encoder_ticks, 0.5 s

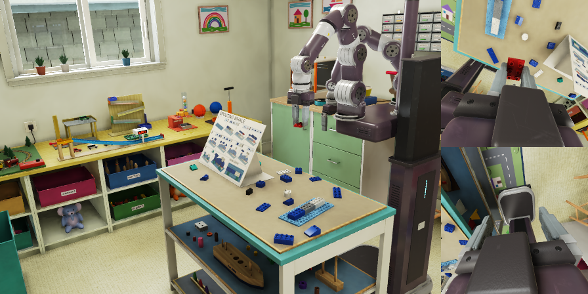R joints -31 24 27 109 0 20 31, 348 -21 166, 0 0 -100, 0 -100 0, 94. L joints 91 0 11 124 0 45 16, 55 467 333, 0 1 -100, 96 29 0, 31. Torso joints 748. Base. Camera -1070 1502 731, 82 -48 -31, -52 -85 -5
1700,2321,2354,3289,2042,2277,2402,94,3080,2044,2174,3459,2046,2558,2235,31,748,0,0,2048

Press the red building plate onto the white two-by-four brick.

1704,2320,2355,3290,2047,2274,2393,94,3079,2038,2174,3465,2046,2556,2237,0,748,-86,5,2048
